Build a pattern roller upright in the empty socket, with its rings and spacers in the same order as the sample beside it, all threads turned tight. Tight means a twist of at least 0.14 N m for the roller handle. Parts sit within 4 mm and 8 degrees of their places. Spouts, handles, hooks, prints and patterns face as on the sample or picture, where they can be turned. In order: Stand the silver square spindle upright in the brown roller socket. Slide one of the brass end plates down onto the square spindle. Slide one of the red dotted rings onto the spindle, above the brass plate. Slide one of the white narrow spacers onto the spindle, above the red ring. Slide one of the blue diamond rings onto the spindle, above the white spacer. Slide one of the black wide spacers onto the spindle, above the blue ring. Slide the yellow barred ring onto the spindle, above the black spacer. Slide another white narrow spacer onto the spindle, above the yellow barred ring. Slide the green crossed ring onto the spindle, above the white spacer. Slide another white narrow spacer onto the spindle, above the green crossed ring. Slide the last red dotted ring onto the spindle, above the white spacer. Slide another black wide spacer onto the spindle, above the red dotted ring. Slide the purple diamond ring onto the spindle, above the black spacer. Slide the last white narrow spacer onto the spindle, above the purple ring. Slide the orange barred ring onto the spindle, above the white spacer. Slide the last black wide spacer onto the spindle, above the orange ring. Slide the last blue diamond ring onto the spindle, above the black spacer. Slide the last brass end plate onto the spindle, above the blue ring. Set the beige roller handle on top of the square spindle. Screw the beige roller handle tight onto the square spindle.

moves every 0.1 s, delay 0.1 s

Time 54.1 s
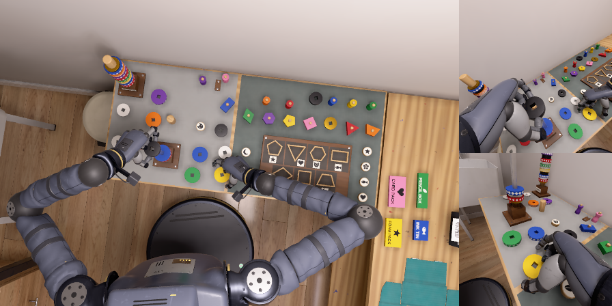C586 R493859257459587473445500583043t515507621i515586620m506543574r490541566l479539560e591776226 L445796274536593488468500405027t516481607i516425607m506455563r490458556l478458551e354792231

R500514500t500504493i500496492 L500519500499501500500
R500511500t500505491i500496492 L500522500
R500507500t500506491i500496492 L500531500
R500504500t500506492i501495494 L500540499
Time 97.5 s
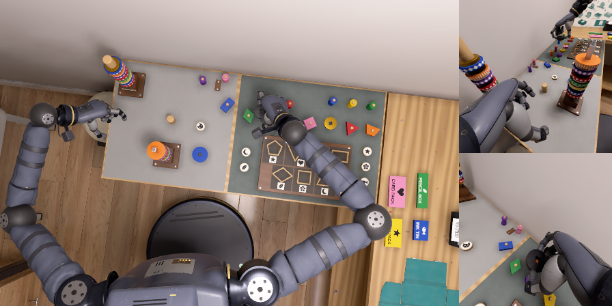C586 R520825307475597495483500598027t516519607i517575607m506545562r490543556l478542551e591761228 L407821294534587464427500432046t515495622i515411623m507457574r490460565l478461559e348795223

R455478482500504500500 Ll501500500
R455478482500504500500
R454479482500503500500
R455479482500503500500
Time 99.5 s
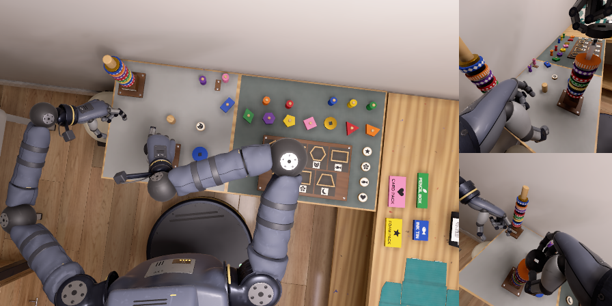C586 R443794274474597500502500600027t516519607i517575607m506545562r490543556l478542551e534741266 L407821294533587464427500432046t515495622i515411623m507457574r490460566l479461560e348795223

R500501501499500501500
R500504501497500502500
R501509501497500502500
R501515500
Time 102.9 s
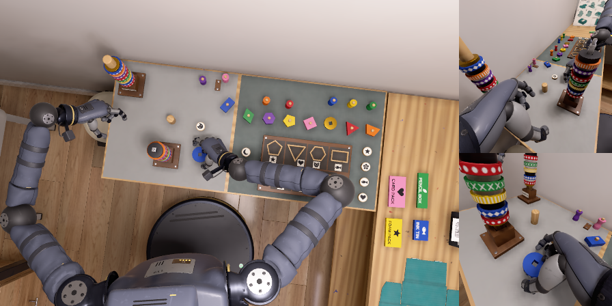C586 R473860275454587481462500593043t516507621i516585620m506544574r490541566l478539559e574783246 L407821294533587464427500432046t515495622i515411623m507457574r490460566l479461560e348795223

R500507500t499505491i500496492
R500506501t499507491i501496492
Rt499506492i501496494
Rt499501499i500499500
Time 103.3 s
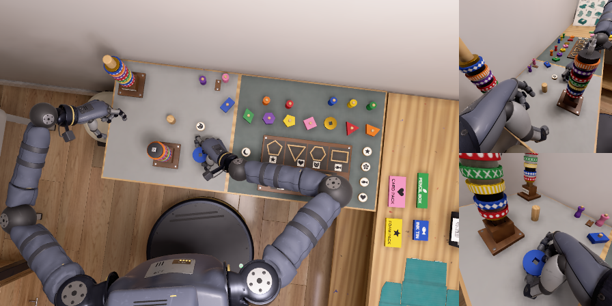C586 R473863275454587481462500593034t516513609i516581609m506544574r490541566l478539559e574784246 L407821294533587464427500432046t515495622i515411623m507457574r490460566l479461560e348795223

Rt499503502i500496501r500500499l500500499
Rt500507502i501491501m500500497r500500497l501500497
Rt500510500i501489499
Rm500500497r500500497l501501497
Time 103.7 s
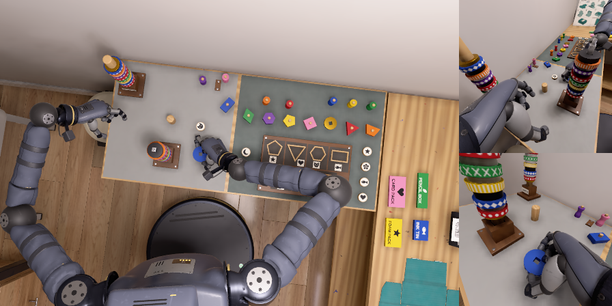C586 R473863275454587481462500593033t516514611i515579611m506544572r490540563l479539557e574784245 L407821294533587464427500432046t515495622i515411623m507457574r490460566l479461560e348795223

R500499500i501491497m500500497r500500497l501501497
R500491500t501510498m500500497
R499480501500501500500m500500497r500500497l500500498
R497467503500502500500m500500497l500500498e503479504
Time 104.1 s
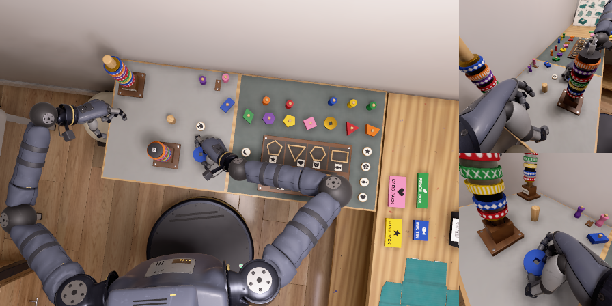C586 R473858275454587481463500593033t516514611i515579610m506544568r490540560l479540554e575781246 L407821294533587464427500432046t515495622i515411623m507457574r490460566l479461560e348795223

R496458505500503500500m500500497r500501497l500500498e502472506
R495454507500504500500e501470506
R493453507500504500500m500500497l500501499e501471505
R491452506500503500500r499501498l500501499e498473505
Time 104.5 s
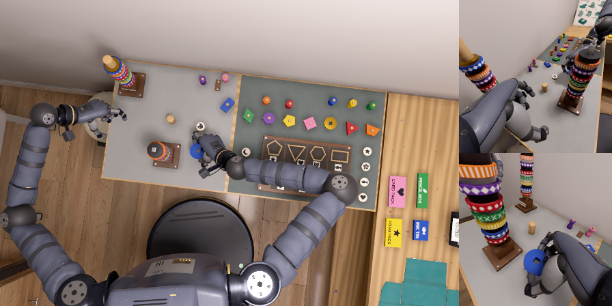C586 R471842278453587484467500595033t516514610i515579610m507544565r490541558l479540552e575769248 L407821294533587464427500432046t515495622i515411623m507457574r490460566l479461560e348795223

R490452504500503500500e495472506
R488452502500504500500e493472507 Le500500500
R486453501500504500500e491472507
R484454499500503500500
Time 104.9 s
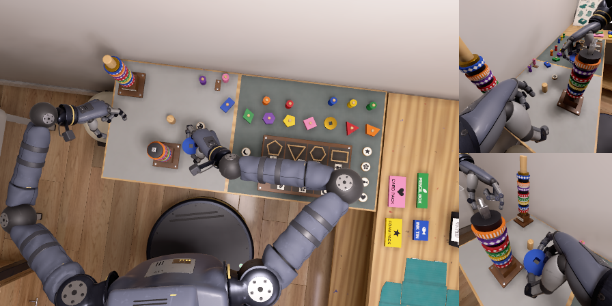C586 R466820279452587487473500596033t516514610i515579610m507544563r490542556l478541551e573757251 L407821294533587464427500432046t515495622i515411623m507457574r490460566l479461560e348795223

R482455497500503500500
R479457495500503500500
R476459492500503500500e477474511
R471466491500503500500e472474513
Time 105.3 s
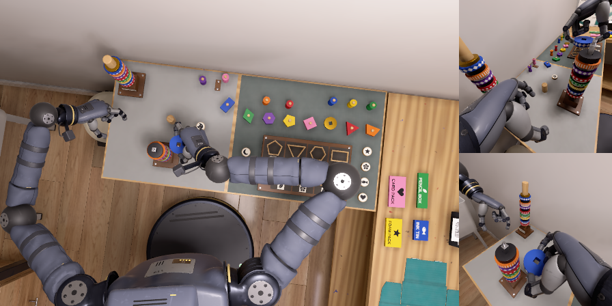C586 R458801278452587489478500597033t516514610i515579610m507544563r490542556l478541551e565746255 L407821294533587464427500432046t515495622i515411623m507457574r490460566l479461560e348795223

R468475491e468479514
R471489493e471488513
R479500497
R489503499
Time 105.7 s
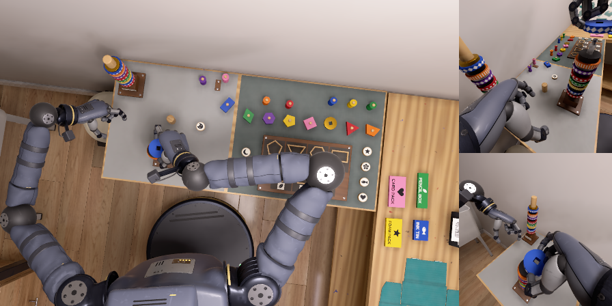C586 R445792274452587490480500598033t516514610i515579610m507544563r490542556l478541551e553740260 L407821294533587464427500432046t515495622i515411623m507457574r490460566l479461560e348795223

hold
hold
hold
R499503500
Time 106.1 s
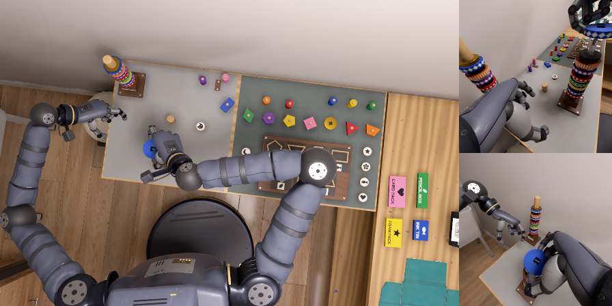C586 R443793274451587490480500598033t516514610i515579610m507544563r490542556l478541551e552740260 L407821294533587464427500432046t515495622i515411623m507457574r490460566l479461560e348795223

R499505501499499500500
R499509500
R500512500
R500514499
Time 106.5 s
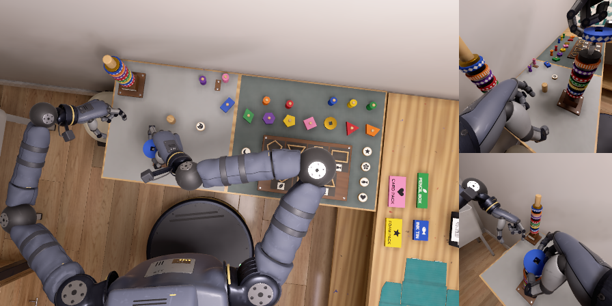C586 R443796274452587489479501598033t516514610i515579610m507544563r490542556l478541551e551743261 L407821294533587464427500432046t515495622i515411623m507457574r490460566l479461560e348795223

R500515500
R500514500
R500512500
R500507500
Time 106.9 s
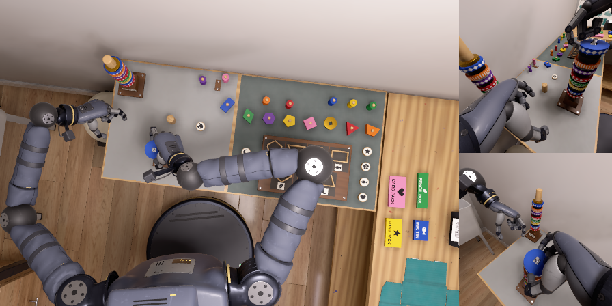C586 R443803274451587489479501598033t516514610i515579610m507544563r490542556l478541551e551747263 L407821294533587464427500432046t515495622i515411623m507457574r490460566l479461560e348795223

hold
hold
R501498500t501507500i501493499m500501500r500501500l500501500 L502500500501503500500t500499498i500504495
R503496500t500502500i500498500m500501500 L505500501503506501500t500493492i501512485
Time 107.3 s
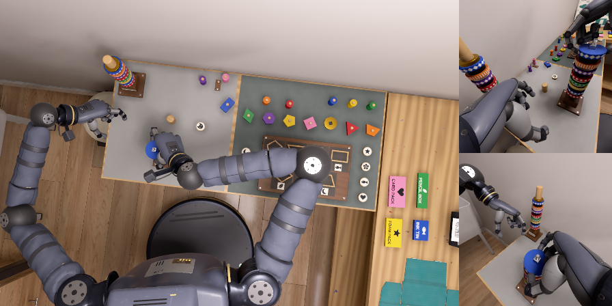C586 R443803274452587489479501598033t516514610i515579610m507544563r490542556l478541551e551748263 L407821294533587464426500433045t515495622i515413622m507457574r490460566l479461560e349795223

R511497502t500499501i500501501m500499500r500499500l500499500e511495494 L511502503506510501500t501489487i501509489
R521499505500501500500t499499502i500502503m500499500r500499500l500499500e521498490 L516504504507513501500t500493497i500501500m500500499r500500499l500500499
R535502508500506500500t499498505i500502505e531502484 L521506504507515502500t500501497i500499497m499500500r499500500l500500501
R545506511500512500500t500496508i500506510m500500502r500500501l501500501e535507481 L524508505508515502500t500501499i500500499r500500501l500500501
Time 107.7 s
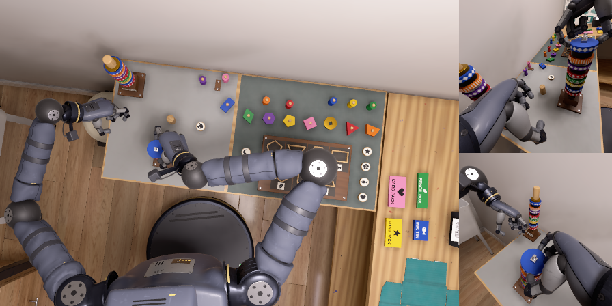C586 R449803276451587490481500598035t516512612i515581612m507544563r490541556l478541551e559747258 L412823295526591467416504446032t516485614i515420614m507457574r490460565l479461559e354796229

R549511512500514500500t500494508i500503508m500500506r500499502l501498503e536511478 L525509506508515502500t500496496i500505496m500500499r500500499l500500499
R548515512500515500500i500504505r500499506l501499505e533513477 L525509506508515502500t500497495i500500498m501500500r501500500l500500499
R547519512500515500500t499497502i500502502m500500506e530515476 L525510505508515502500t500498500i500502499m500500499r500500499
R546520512500515500500m500500505l500500502e527514476 L525509506508515501500t500501497i500499498m500500501r500500501l500500501
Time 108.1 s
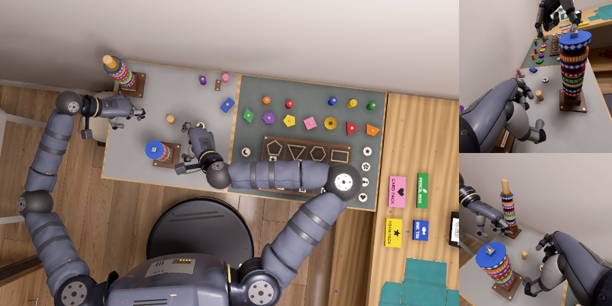C586 R470808282450587501502500600044t516506621i515587622m507544569r490540561l479539555e575753248 L423827298516595473406506467029t516484609i516423609m506457574r491460565l479461559e363796236

R547521511500515499500m500500504r500500502l500500502 L525509506508515501500t500500501i500501500l501500500
R547520511500515499500m500500503r500500502 L525510506508515502500t500496500i501504499m500500498r500500498l500499498
R546521511500515500500r500500502 L525510505508515502500t500500499i500499500m500499500r499500500l501500500
R546521511500515500500r500500502l501500502 L524510505508515502500t501496497i501503497m500500499r500500499l500500499
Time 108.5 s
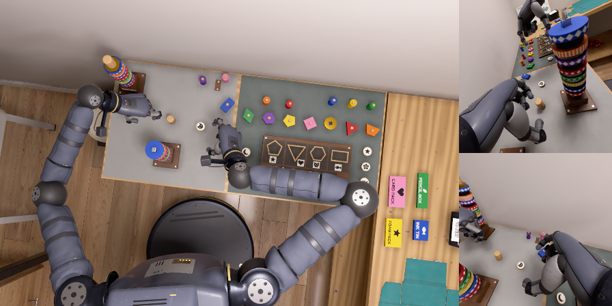C586 R491817288452587512525500597045t515505621i515588622m507544574r490540564l478539558e586759237 L434831302508598482401506491027t516482610i516425609m506456573r490460565l479460558e373796242

R547520510500515500500r500500502e516507475 L523511505508515502500t501502497i500498499m500500502r500500501l500500501
R547520509500515499500t499500500 L522511505508515501500r500500501l500500501
R546520509500514499500t500500501 L520511504507514501500t500502500m500500501
R547520509500514500500 L517512504507513502500
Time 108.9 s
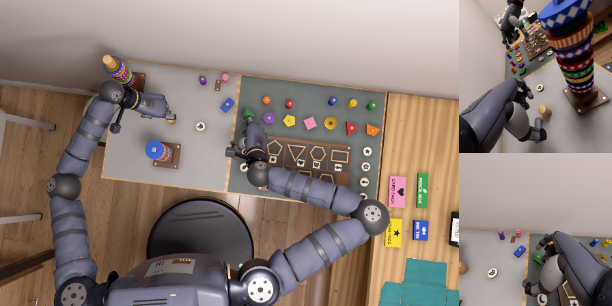C586 R512826293456587523546500589045t514506621i515588622m507544574r490540566l479539559e592763226 L443836304503600492401504515029t517483607i516423607m506456574r490460566l479461559e384795247

R547519509500514500500t501500500 L511511502506511501500
R547518508500514500500 L505508500504508501500
R547518508500514499500 L501505500
R547518508500514499500t498500500 L500501500501501500500
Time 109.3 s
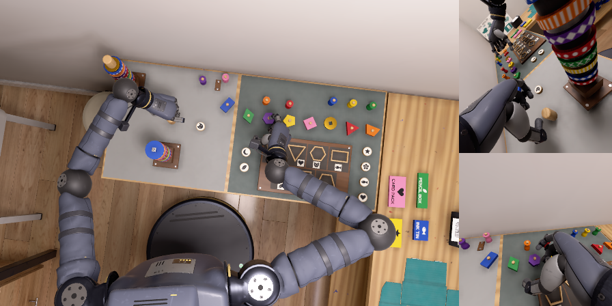C586 R533835298461587531564501577045t515506621i515588622m507544574r490540566l479539559e596765217 L448841306500600499404500529029t516483607i516423607m506456574r490460566l479461560e388795248

R548517507500513500500t500499500
R549517507500513500500e503499492
R549517507500513499500
R548516507501513499500
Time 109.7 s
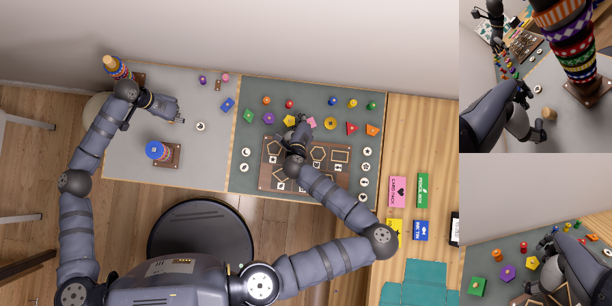C586 R555843302469587538578501563046t515505621i515588622m507544574r490540566l479539559e598765213 L448841306500600500404500530029t516483607i516423607m506456574r490460566l479461560e388795248

R548517505500513500500
R547516505500512500500
R547517505500509500500
R544518504500505499500
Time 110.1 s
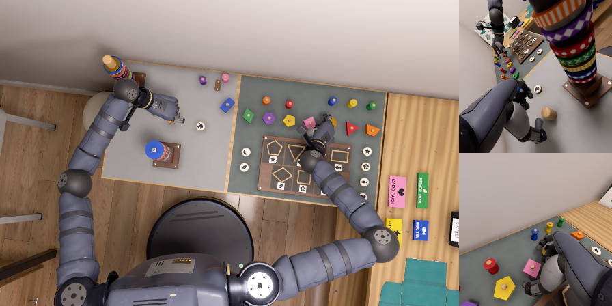C586 R576850305476587543588500547046t515505621i515588622m507544574r490540566l479539559e598766212 L448841306500600500404500529029t516483607i516423607m506456574r490460566l479461560e388795248

R534517503
R521514502
R510508501
hold
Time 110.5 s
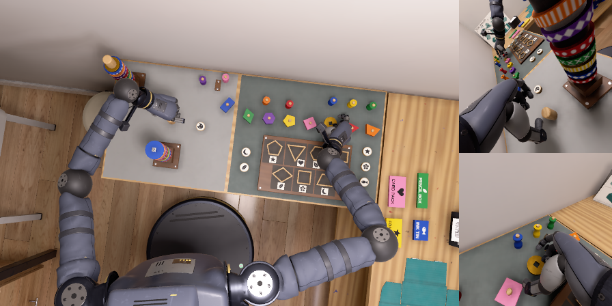C586 R590857306478587544589500545046t515505621i515588622m507544574r490540566l479539559e598768213 L448841306500600500404500529029t516483607i516423607m506456574r490460566l479461560e388795248

hold
hold
hold
hold
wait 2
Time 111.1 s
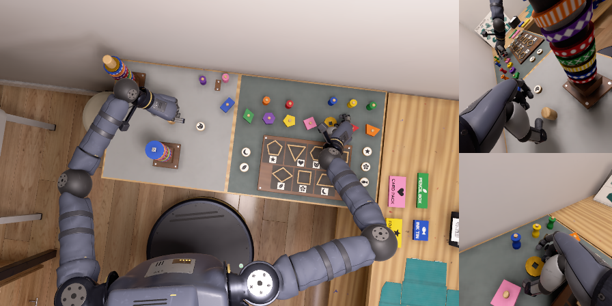C586 R590857306478587544589500545046t515505621i515588622m507544574r490540566l479539559e598768213 L448841306500600500404500529029t516483607i516423608m506456574r490460566l479461560e388795248

Lt500501501i500499502
Lt501505508i500493510m499499511
Lt502514515i501480516m499490532
Lt498522515i505474513m499461547
Lt495523507i507483506m501441537
Lt499514501i506493501m501449517
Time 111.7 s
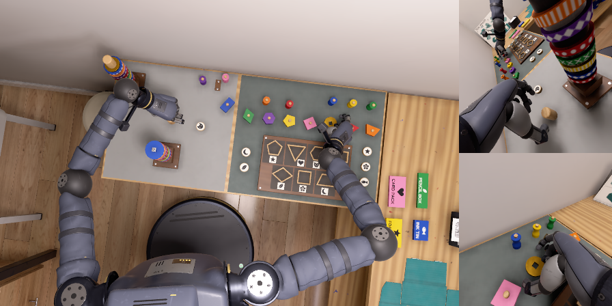C586 R590857306478587544589500545046t515505621i515588622m507544574r490540566l479539559e598768213 L448841306500600500404500529072t516502624i519397625m505434618r490460566l479461560e388795248

Lt500506499i503499500m501475503
Lm501491499
Lt500501500
L500501500t500492501i500512501m500507499
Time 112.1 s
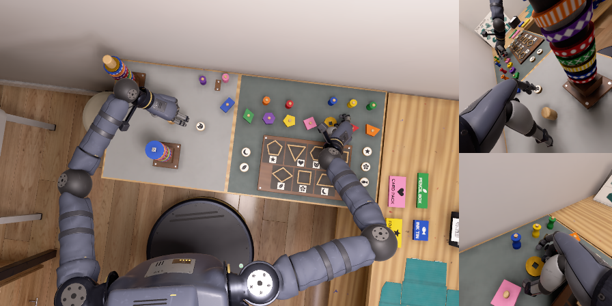C586 R590857306478587544589500545046t515505621i515588622m507544574r490540566l479539559e598768213 L448841306500600500404500529096t515512623i523394624m506395626r490460566l479461560e388795248

L500503500t500489501m500511500
L500504499t500486501i500512500m500512500
L500505499i500511500m500512500
L500505500i500512500m500512500
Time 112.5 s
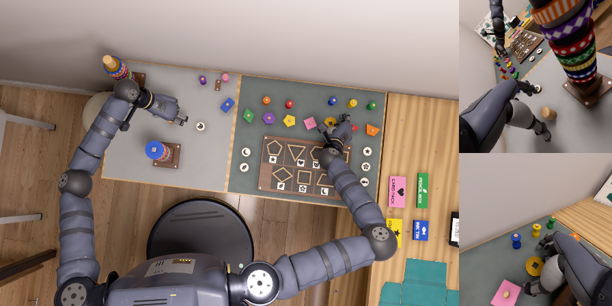C586 R590857306478587544589500545046t515505621i515588622m507544574r490540566l479539559e598768213 L448842305500600500404500529076t515499626i523408625m506406625r490460566l479461560e388796248

L500506500t500496498i500512500m500512500
L500506500t500491500i500504500m500506500
L500507500t500489500i500504500m500505500
L500505500t500498500m500502500
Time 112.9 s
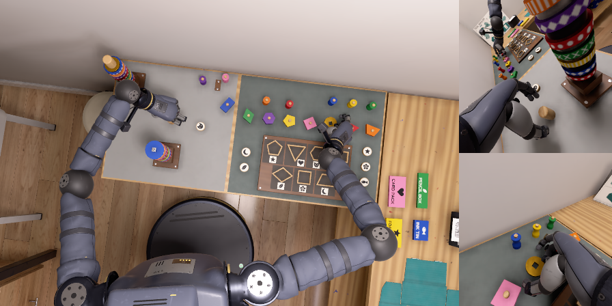C586 R590857306478587544589500545046t515505621i515588622m507544574r490540566l479539559e598768213 L448845305500600500404500529054t515489625i523420626m506419625r490460566l479461560e389797247

Lt500495499i500506499m500505499r500500498l500500499
Lt500496500i500501500m500502500r500499500l501500500
Lt500494500i500502500m500503500
Lt500498500i500498500m500500501r500500501l500500501
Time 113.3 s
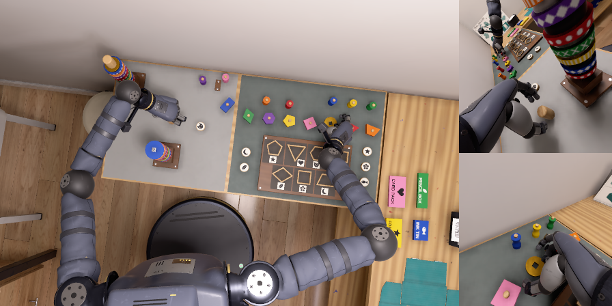C586 R590857306478587544589500545046t515505621i515588622m507544574r490540566l479539559e598768213 L448846305500600500404500529046t515485624i523424625m506423625r490460565l479461559e389797247

R500501500t500504495i500495492 L500506500t500496500i500505500m500505500
R500503500t500506491 L500515500t500496500m500505500
R500507499t500506491i500496492e499499504 L500518500t500496500m500505500
R500512499t500505492i500496493 L499513500t500496500i500505500m500505500
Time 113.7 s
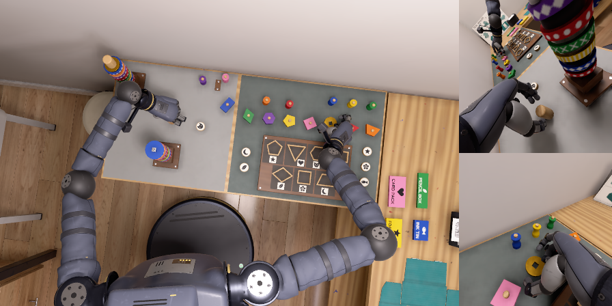C586 R590858306478587544589500545038t515510615i515583615m507544574r490540566l479539559e597768214 L448850305500600500404500529037t515480624i523428625m506428625r490460566l478461560e390799247

R499512501t501505493i501496493 L500506500t500496500i500505500m500505500
R499510500t501505495i501496495 L500502500t500496500i500505500m500505500
R500506500t501504497i501496498 Lt500496500i500505500m500505500
Rt500505499i500496500 Lt500496500i500505500m500505500
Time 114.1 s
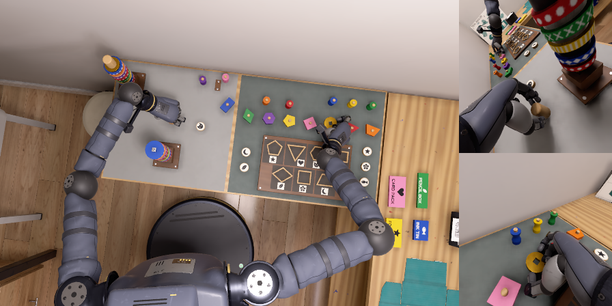C586 R590863306478587544589500545029t516516607i516578608m507544574r490540566l479539559e596769217 L448853306500600500404500529027t515476624i523434625m506434625r490460566l478461560e391800247

R500501500t500505500i500495500 Lt500496500i500505500m500505500
Rt500501500i500499500 Lt500499500i500501500m500501500
Rt500504499i500496498m500500498r500500499l500500499 Lt500493498i500502499m500503498r500500499l501500499
Rt500507498i501493497m500500497r500500497l500500497 Lt501486496i499505498m500505497r500500497l501500497
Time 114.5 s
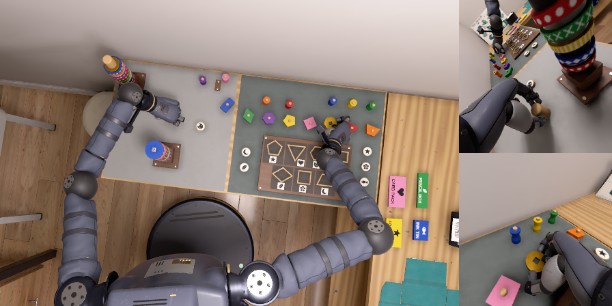C586 R590864306478587544589500545026t516518607i516575608m507544574r490540566l479539559e596769217 L448852305500600500404500529023t515474625i524437626m506436626r490460566l479461560e391800247

Rt500509498i501492497m500500497 Lt501483496i499507498m500507497
Ri501491498m500500497r500500497 Lt501485496r500500497l501500497
Rm500500497r500500497l501501498 Lt501485496i499508498m499508497r500500497l501500497
R497496500m500500497l501501498
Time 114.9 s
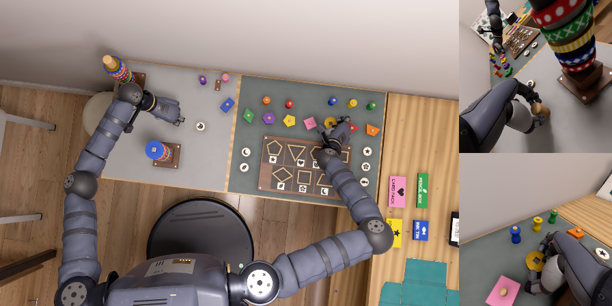C586 R590864306478587544589500545025t516519606i516575607m507544570r490540562l479540556e596769217 L448852305500600500404500529021t516472624i524437625m506437625r490460562l479461556e391800247

R491488500t501509498m500500497r500500497l501501498 Lr500500497l500500498
R481480500500499501500m500500497l500500498 Lr500500497l500500498
R468475498500498500500m500500497r500501497l500500498
R459475498500495500500 Lr500499498l500499498
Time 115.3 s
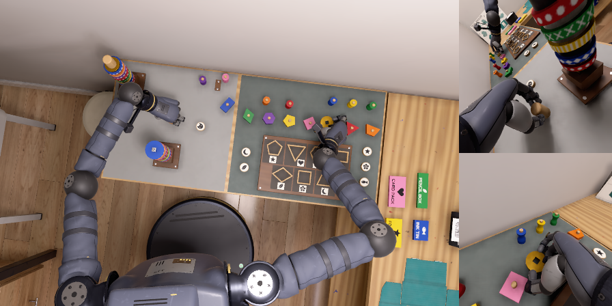C586 R581856306477587544589500546025t516519607i516575607m507544566r490540559l479540553e597768215 L448852306500600500404500529021t516472624i524437625m506437625r490460559l479461553e391800247

R455477498500491500500m500501497r500501498l500501498
R454479498500489500500
R454480497500488500500 Lr499499499l500499499
R453479496500488500500r499501499l500501499
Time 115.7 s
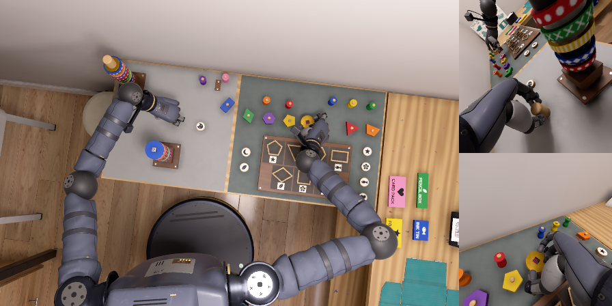C586 R559846304470587539579500561026t516519607i516575607m507545563r490541557l478541551e597767214 L448852306500600500404500529021t516472624i524437625m506437625r490459557l478459552e391800247

R453479495500487501500
R453479495500487501500 Lr500499499l500499499
R454479494500487500500
R454479494500487500500e497496511
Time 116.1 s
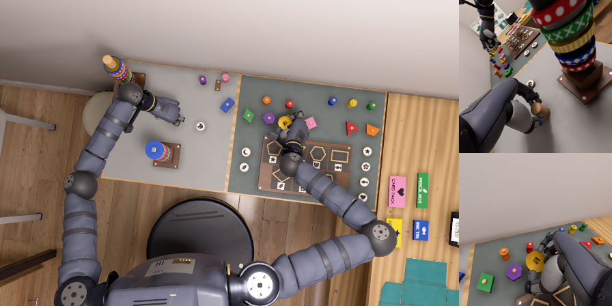C586 R538836301463587532566500575026t516519607i516575607m507545563r490542556l478542551e596766217 L448853306500600500404500529021t516472624i524437625m506437625r490458556l478458551e391800247

R455479493500487500500e495494514
R455478493500486500500
R455477492500486500500
R455477491500487501500
